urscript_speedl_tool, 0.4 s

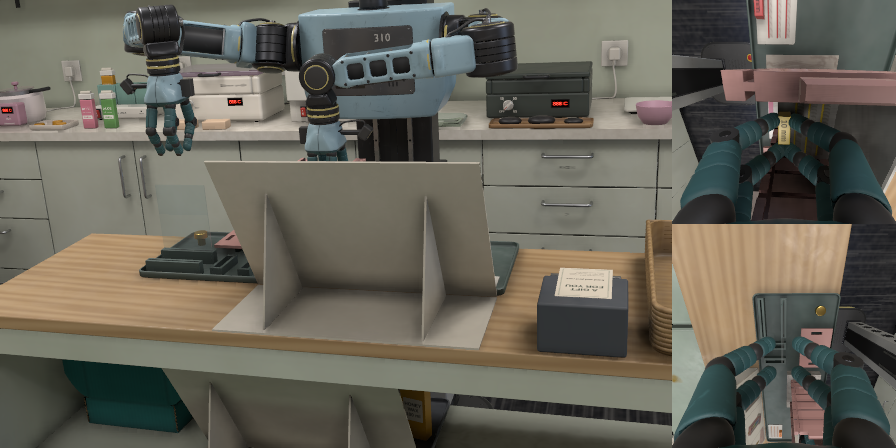R -325 322 1578, 0 100 0, 30 0 95, 16, tips 19 -16 131, 19 16 131, -19 16 131, -19 -17 131. L -42 429 1584, 1 100 4, -31 4 -95, 6, tips 18 11 130, 19 -11 131, -19 -4 130, -19 5 130. Base. Camera 555, -2 30 95, 100 7 0

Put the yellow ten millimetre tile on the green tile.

speedl(in_tool([0.000, 0.000, 0.000, 0.00, 0.00, 0.00]), a=5) # right
rq_move(218) # right
set_thumb([0.000, 0.000, 0.000]) # right
set_index([0.000, 0.000, 0.000]) # right
set_middle([0.000, 0.000, 0.000]) # right
set_ring([0.000, 0.000, 0.000]) # right
speedl(in_tool([-0.001, -0.002, -0.001, 0.00, 0.00, 0.00]), a=5) # left
rq_move(240) # left
set_thumb([0.000, 0.061, 0.030]) # left
set_index([-0.003, -0.095, 0.065]) # left
set_middle([0.000, -0.088, 0.065]) # left
set_ring([0.000, 0.087, 0.064]) # left
set_base([0.000, 0.000, 0.000])
